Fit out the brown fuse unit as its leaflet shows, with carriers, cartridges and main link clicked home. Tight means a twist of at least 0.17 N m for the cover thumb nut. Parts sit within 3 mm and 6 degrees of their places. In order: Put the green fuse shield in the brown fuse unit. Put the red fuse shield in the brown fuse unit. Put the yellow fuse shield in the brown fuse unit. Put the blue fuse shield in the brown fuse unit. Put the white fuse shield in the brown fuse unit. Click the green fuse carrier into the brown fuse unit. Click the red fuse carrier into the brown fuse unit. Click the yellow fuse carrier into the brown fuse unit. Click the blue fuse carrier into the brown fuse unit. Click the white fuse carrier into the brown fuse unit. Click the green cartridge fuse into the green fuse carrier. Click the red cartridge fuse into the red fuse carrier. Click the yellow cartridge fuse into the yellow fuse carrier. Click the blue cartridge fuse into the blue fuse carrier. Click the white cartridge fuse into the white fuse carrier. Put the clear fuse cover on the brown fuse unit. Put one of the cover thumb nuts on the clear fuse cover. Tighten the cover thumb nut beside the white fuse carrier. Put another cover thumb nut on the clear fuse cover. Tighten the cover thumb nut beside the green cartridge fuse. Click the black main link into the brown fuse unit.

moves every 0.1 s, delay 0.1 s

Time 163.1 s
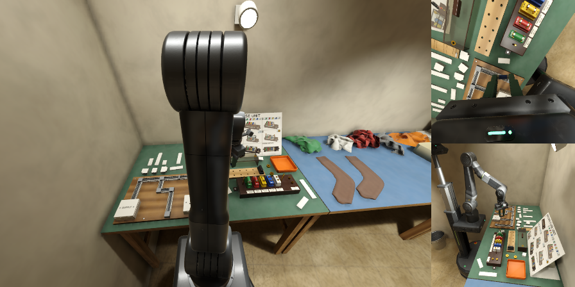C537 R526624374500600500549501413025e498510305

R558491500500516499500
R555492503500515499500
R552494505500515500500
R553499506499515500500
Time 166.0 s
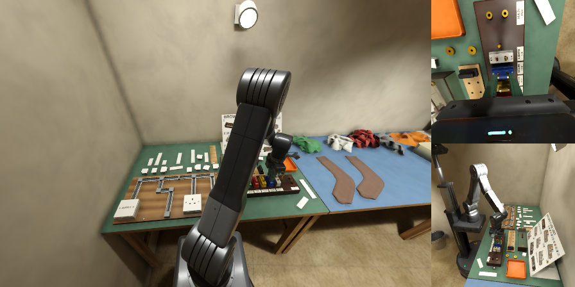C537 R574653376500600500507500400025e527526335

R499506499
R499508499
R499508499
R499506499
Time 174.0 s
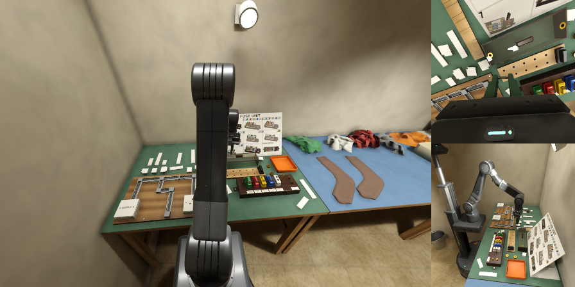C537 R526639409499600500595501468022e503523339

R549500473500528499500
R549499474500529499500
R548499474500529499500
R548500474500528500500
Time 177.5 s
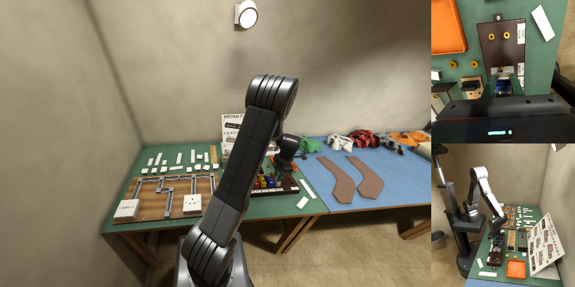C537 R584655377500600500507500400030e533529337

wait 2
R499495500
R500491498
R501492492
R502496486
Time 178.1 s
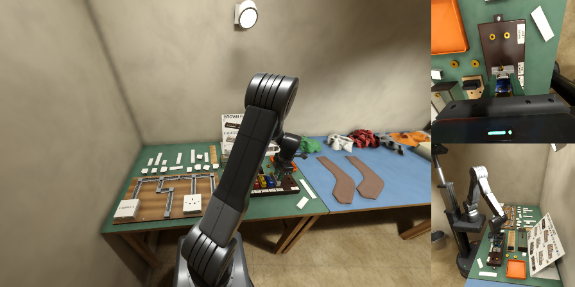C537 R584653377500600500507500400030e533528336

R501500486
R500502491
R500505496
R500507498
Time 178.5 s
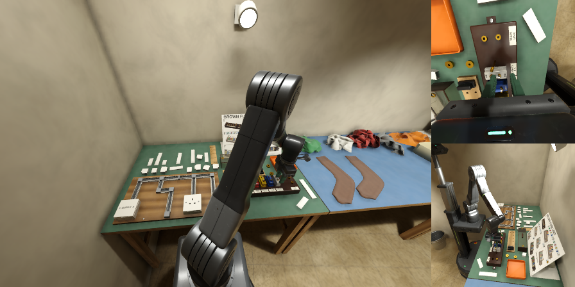C537 R585653372500600500507500400030e533528335

R499509499
R498512499
R498511499
R498510499
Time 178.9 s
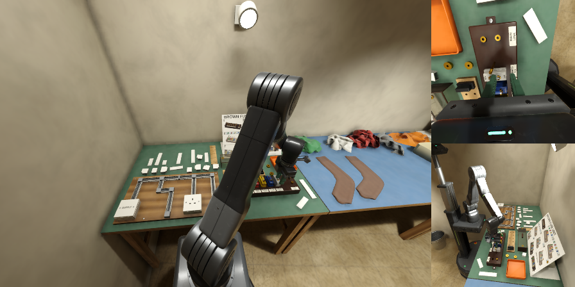C537 R586655373501600501507501400030e534528336

R498503499
R498497499
R498496499
R499496499
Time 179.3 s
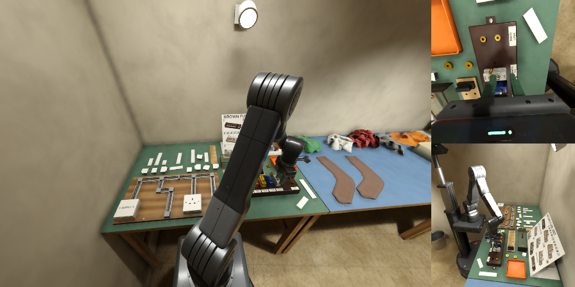C537 R585654372500600501507501400030e533528334

hold
hold
R498491499
R497481501
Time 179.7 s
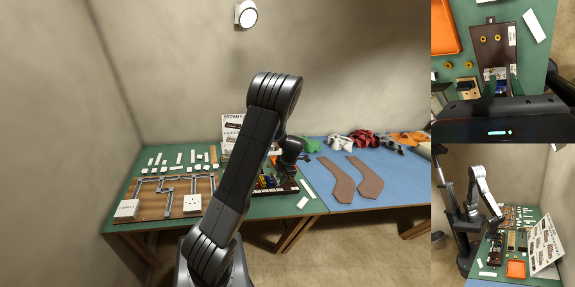C537 R585653372500600500507500400030e533527334

R491468508
R484463516
R474470527
R467483535
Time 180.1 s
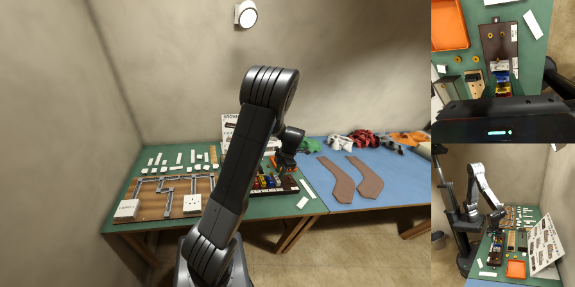C537 R581640377500600500507500400030e525523331

R464493539
R463498539
R463499540
R463500540
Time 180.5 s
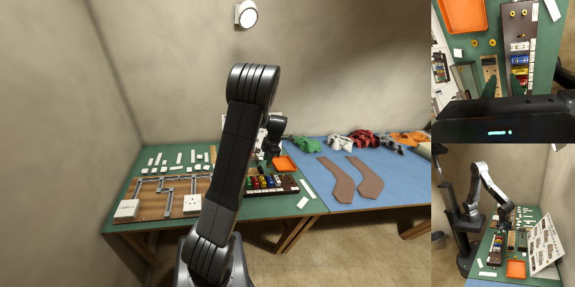C537 R566638394500600500507500400030e518524337

R463499539
R463499539
R463499539
R465500537
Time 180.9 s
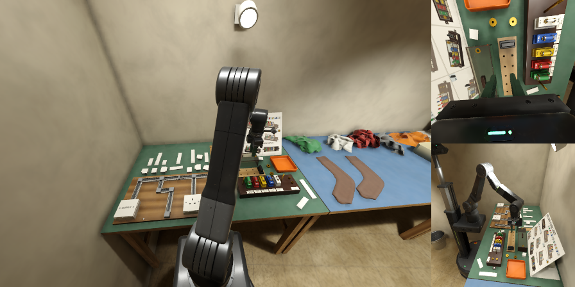C537 R551637412500600500507499400030e512528346

R472505528
R481510518
R491513509
R497513502
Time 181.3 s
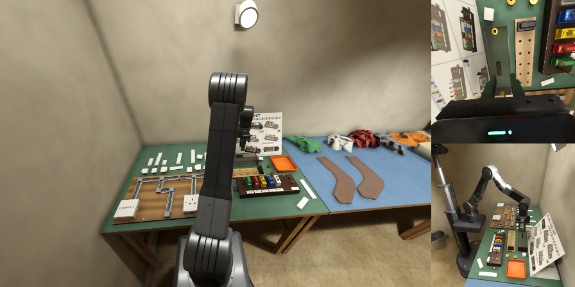C537 R540641423500600500507500400030e509532352

R500509499
R500504499
hold
hold
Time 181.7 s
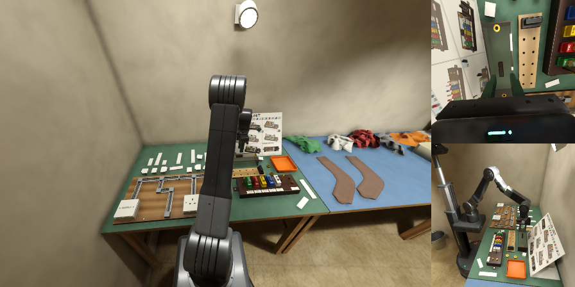C537 R540644423500600500507500400030e509533353

hold
R499508500
R499517502
R499526503
R499530503
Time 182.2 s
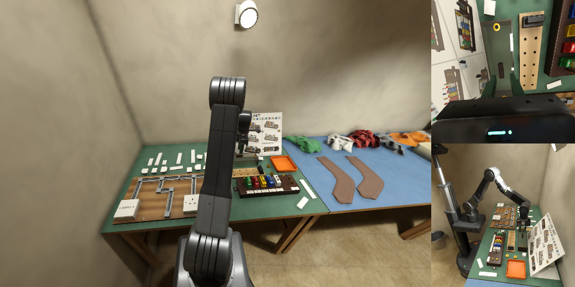C537 R540649424500600500507500400030e510536357

R499526501
R499517500
R500508499
R500504499
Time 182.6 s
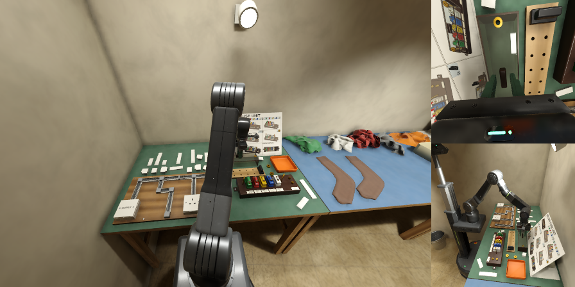C537 R540659425500600500507500400030e510540361

hold
hold
R499499499500500500477
hold
hold
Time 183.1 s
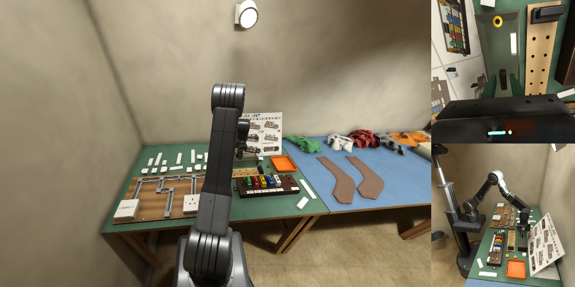C537 R540660425500600500507500400030e510540361

hold
hold
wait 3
R500490499
R500479499
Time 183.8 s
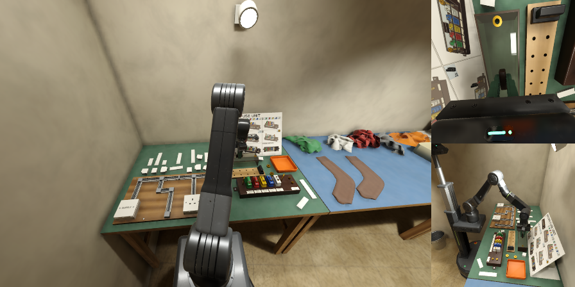C537 R540660425500600500507500400013e510540361

R501463497
R502452493
R505447487
R509449482
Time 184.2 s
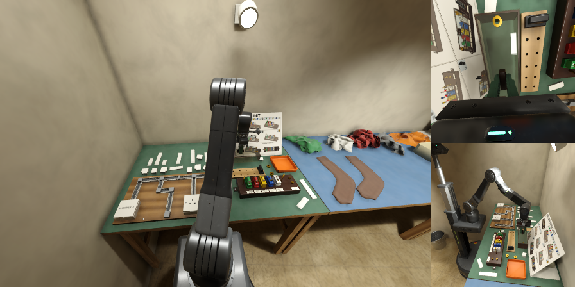C537 R541643423500600500507500400013e509531351

R513453474
R516458467
R519466461
R522474457
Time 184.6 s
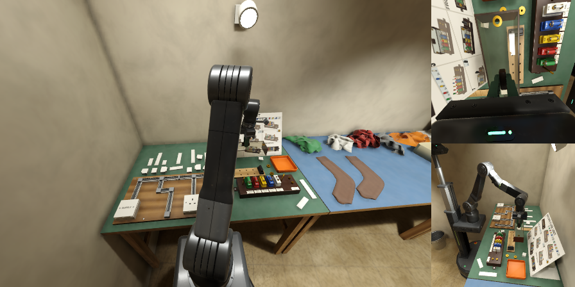C537 R547624411500600500507500400013e510522336

R523480454
R524484453
R524489452
R523495452
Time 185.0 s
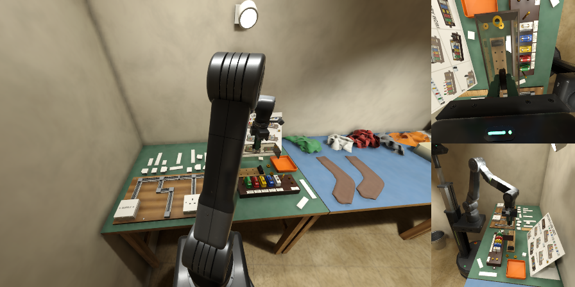C537 R557617392500600500507500400013e511516322

R520510459
R515525469
R509532482
R503529492
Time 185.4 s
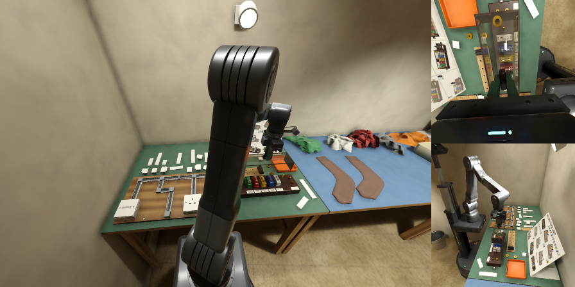C537 R564623377500600500507500400013e513515319

R500519498
R499509500
hold
hold
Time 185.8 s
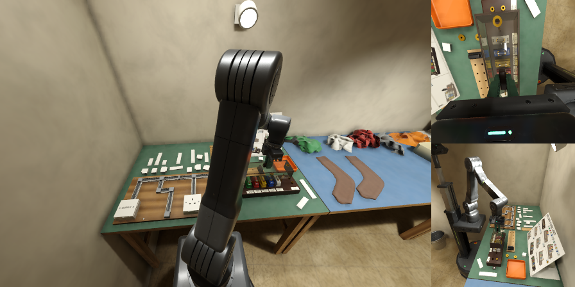C537 R565631376500600500507500400013e515516321

hold
R498501499
R498503499
R499505499
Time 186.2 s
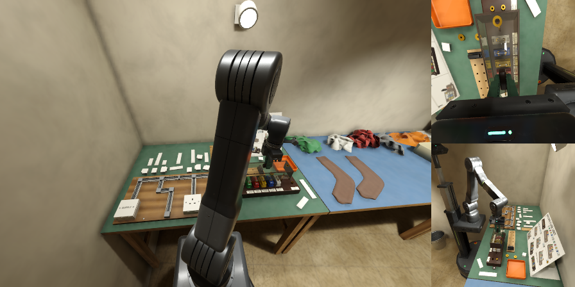C537 R565632376500600500507500400013e515516322

R499506499
R499507499
R499506499
R499503499
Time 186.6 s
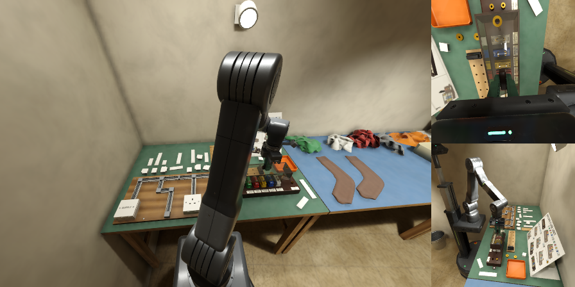C537 R565635376500600500507500400013e516517323

hold
hold
R499508500
R499518500
R499526499
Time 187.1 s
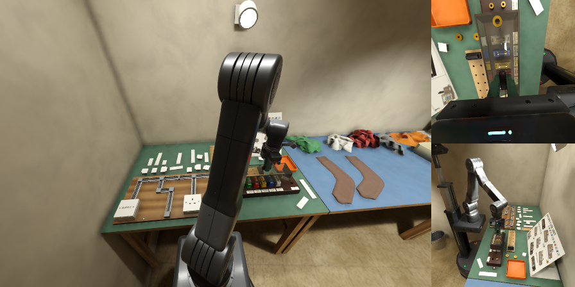C537 R565638376500600500507500400013e517518326

R499527499
R499522499
R499514499
R499507499
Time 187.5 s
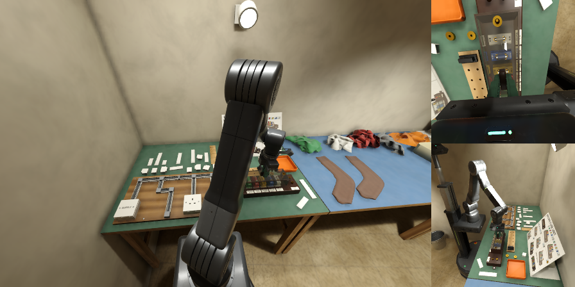C537 R565648376500600500507500400013e520522331

hold
R500500499
hold
hold
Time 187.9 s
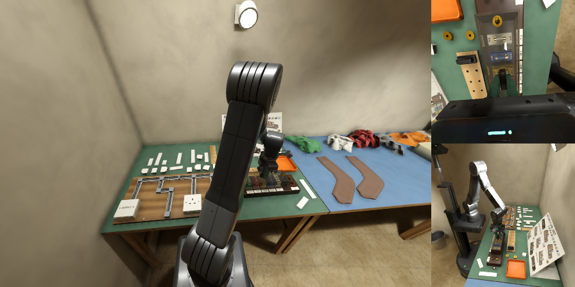C537 R565650376500600500507500400013e521522332

hold
R499500499500500500513
hold
hold
hold
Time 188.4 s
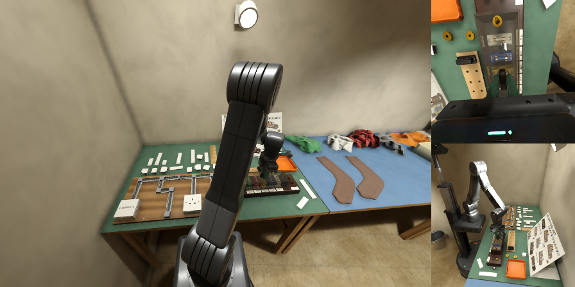C537 R565650376500600500507500400026e521522332

hold
hold
R499490499
R499481500501499500510
R502472505501498500500
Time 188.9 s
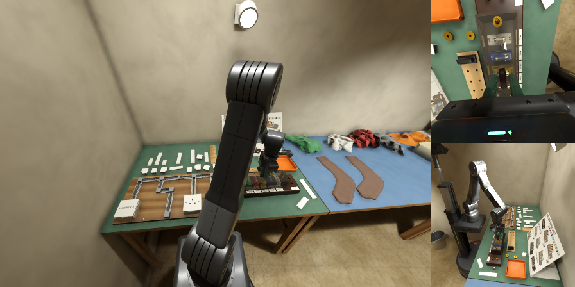C537 R565646376500600500507500400026e520521330

R506469511500495500500
R512480522500484500500
R518495532500471500500
R522507539500463500500
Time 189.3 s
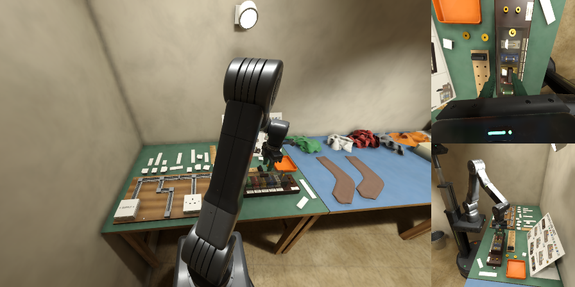C537 R570638385500600500530500405036e521522332

R523512540500461500500
R523514540500460499500
R522514540500460499500
R522514540501461500500
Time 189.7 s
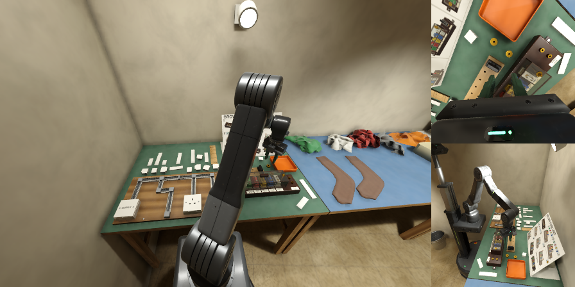C537 R580644402500600499578500438036e529533346

R520515537501463500500
R515521526501473500500
R508526515501486499500
R504523506500495499500
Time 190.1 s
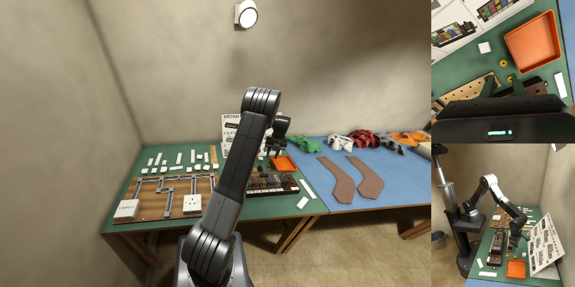C537 R587653414499600500596501473036e535544356

R501515502
R499508499
R498504498501500500500
R499501499
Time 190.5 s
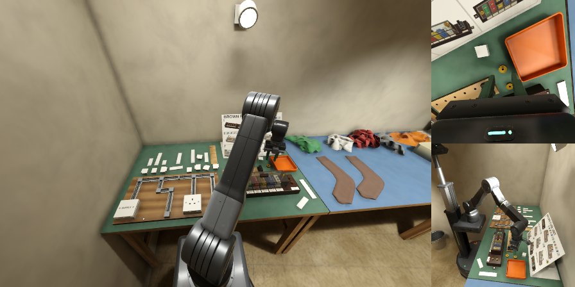C537 R588658415500600500597500474036e536547358

hold
hold
hold
R499507499
R499516500
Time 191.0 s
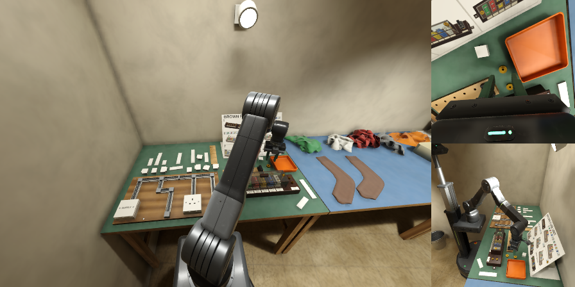C537 R588659415500600500597500474036e536548358

R499525500
R500528501
R500524500
R499516499
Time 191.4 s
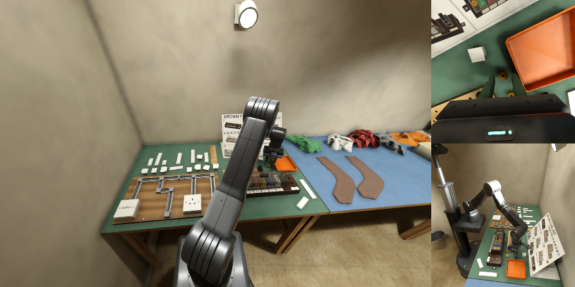C537 R588671415500600500597500474036e539553362

R499508499
R499503499
hold
R499499499500500500477
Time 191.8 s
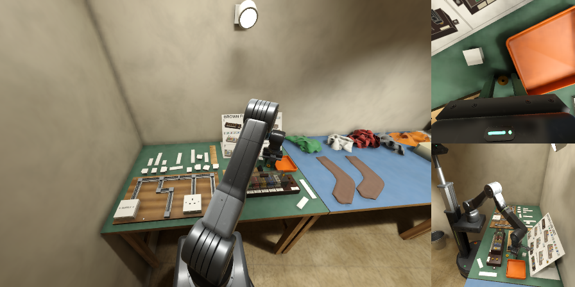C537 R588673415500600500597500474036e539555363

hold
hold
hold
hold
hold
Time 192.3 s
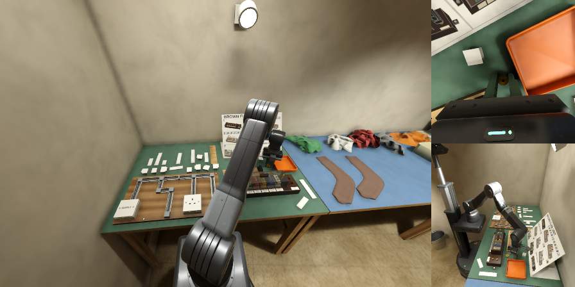C537 R588673415500600500597500474023e539555363

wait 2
R499490499
R499479498
R500463497
R500452494
R501447488
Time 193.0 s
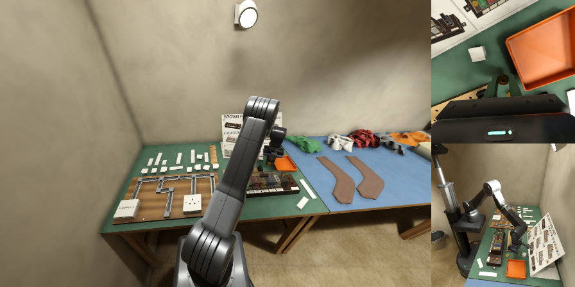C537 R588662414500600500597500474023e536547358

R501450482500498500500
R502460479500487500500
R502470479500475500500
R501479479499466500500
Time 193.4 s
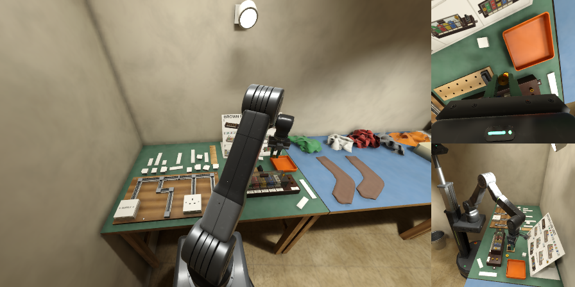C537 R589643407500600501599500487023e533537348

R501483479499461500500
R502486479500459500500
R502488478500459500500
R502489477500459500500
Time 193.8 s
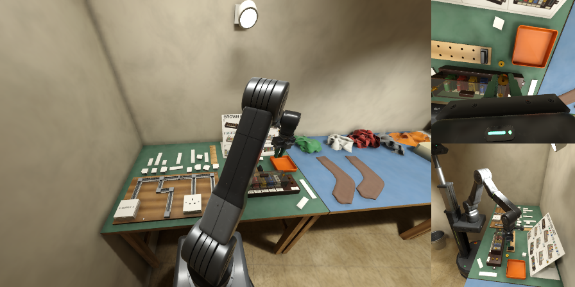C537 R590637399500600500591500542023e532531341

R502490477500459500500
R501493478500462500500
R501494480500465500500
R501496481500468500500
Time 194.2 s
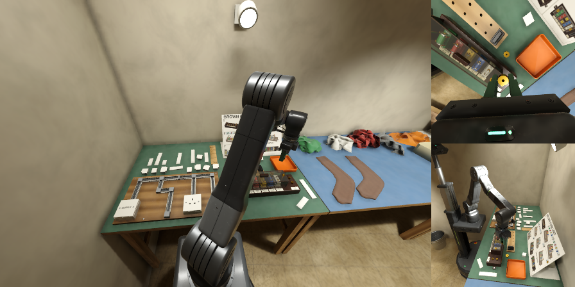C537 R590633390499600500553501585023e531527336

R502497482500470500500
R501500481500469499500
R501504481500470499500
R501514483500479500500
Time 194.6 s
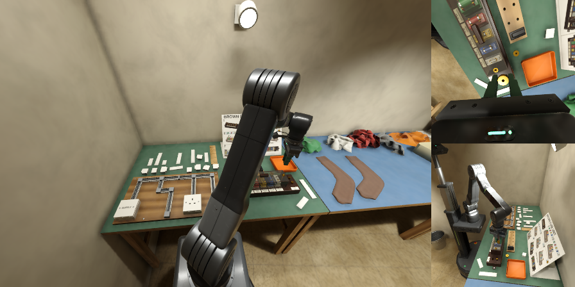C537 R591633382500600500509500600023e530525331

R501524487500490500500
R500524493
R499517497
R499509499
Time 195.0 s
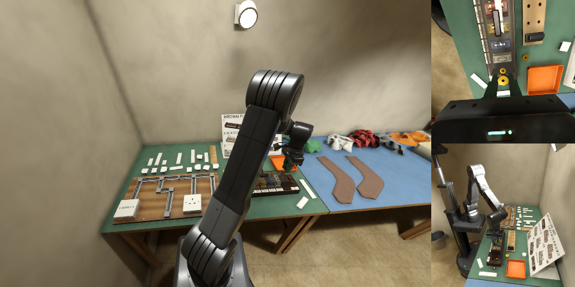C537 R592642378500600500495500600023e533527333

R499504499
hold
hold
hold
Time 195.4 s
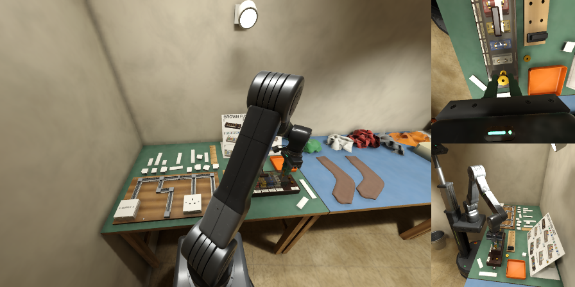C537 R592644378500600500495500600023e534527334

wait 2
R499502499
R498504499
R498506500
R499505500
R499505499
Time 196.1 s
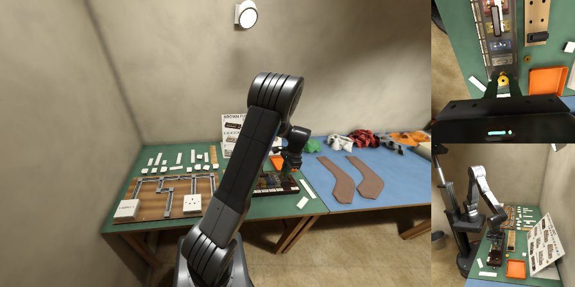C537 R591646378500600500495500600023e534528335

R499505498
R499504499
R500502499
R500501499
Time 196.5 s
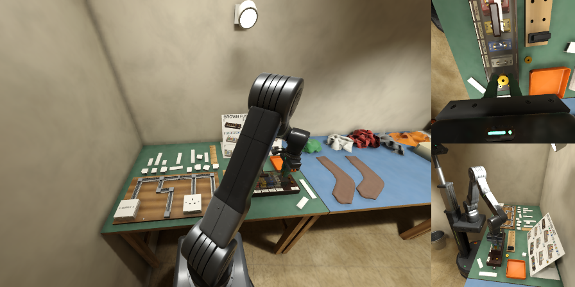C537 R591648378500600500495500600023e535529335

hold
hold
R499499499
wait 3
R500500499500522500504
R500501499500544500500
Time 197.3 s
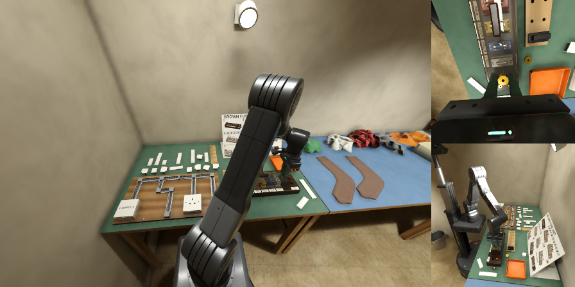C537 R591648378500600500499500600023e535529335

R500501499500553500500
R500501499500554500500
R500501499500554500500
R500501499500554500500
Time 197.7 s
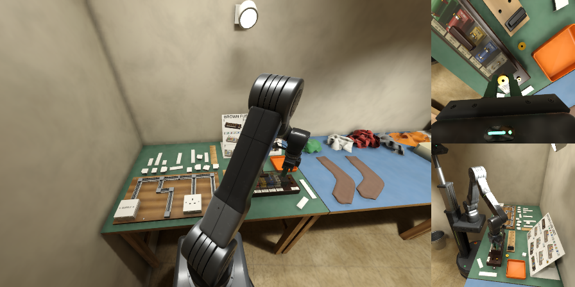C537 R592648378500600500569500573023e535529336

R500501499500554500500
R500501499500554500500
R500501499500554500500
R500501498500555500500
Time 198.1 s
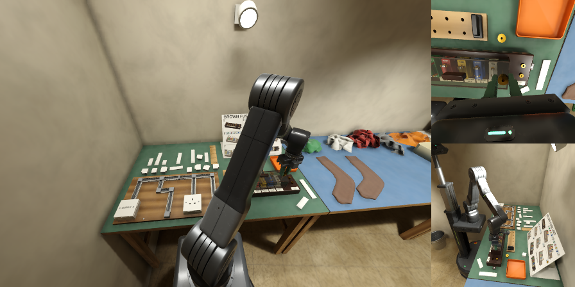C537 R592648378500600500600500503023e536529336

R500501498500555500500
R500501498500554500500
R500501498500554500500
R499501498500554500500
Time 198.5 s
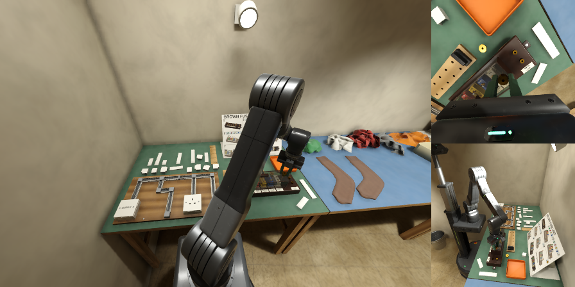C537 R592648378500600500572500430023e536529336

R499501498500554500500
R499501498500554500500
R499501498500554500500
R499501498500554500500
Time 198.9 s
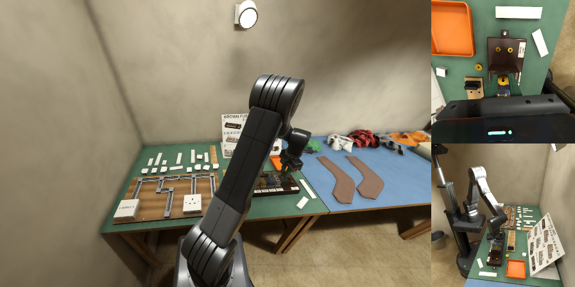C537 R592648378500600500501500400023e536529335

R499501498500554500500
R499501499500555500500
R499501499500555500500
R499501499500554500500
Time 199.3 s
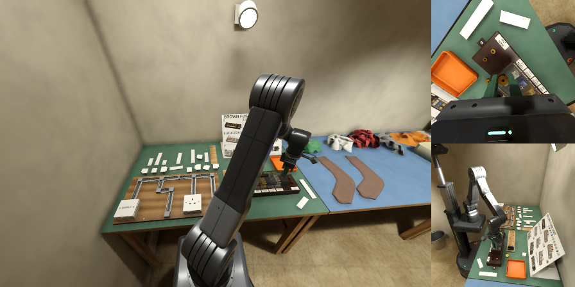C537 R592648378500600500429500430023e536529335

R499501499500554500500
R499501499500554500500
R499501499500554500500
R499501499500550500500
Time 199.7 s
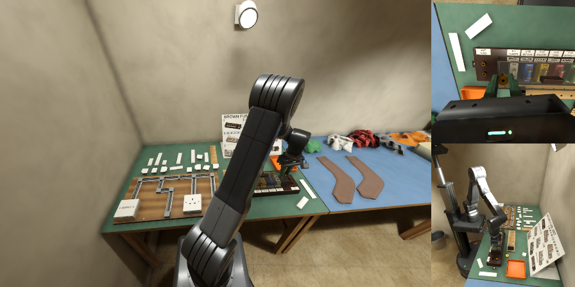C537 R592648377500600500400500501023e536529335

R499501499500532500500
R499501499500513500500
hold
hold
